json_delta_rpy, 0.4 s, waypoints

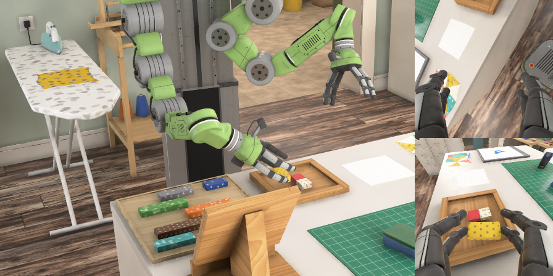R 602 82 75, 4 82 -57, 100 -6 0, 60, tips 18 -38 146, 18 38 146, -18 39 147, -18 -38 146. L 302 398 129, 47 -9 -88, -74 -59 -33, 126, tips 18 74 147, 18 -74 147, -18 -74 147, -18 74 147. Base. Camera 2163 -430 857, -90 18 -39, 22 97 -6

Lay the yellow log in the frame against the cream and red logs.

{"right": {"position": {"x": -5.8, "y": 23.6, "z": -12.1}, "rotation": {"roll": 0.1, "pitch": 0.1, "yaw": 11.8}, "thumb": {"thumb_x": 0.0, "thumb_y": -0.2, "thumb_z": 0.0}, "index": {"index_x": 0.0, "index_y": 0.2, "index_z": 0.0}, "middle": {"middle_x": 0.0, "middle_y": -3.5, "middle_z": -0.1}, "ring": {"ring_x": 0.0, "ring_y": 2.8, "ring_z": -0.5}}, "left": {"position": {"x": 0.2, "y": 0.2, "z": -0.2}}, "base": {"forward": 0.0, "left": 0.1, "turn_left": 0.0}}
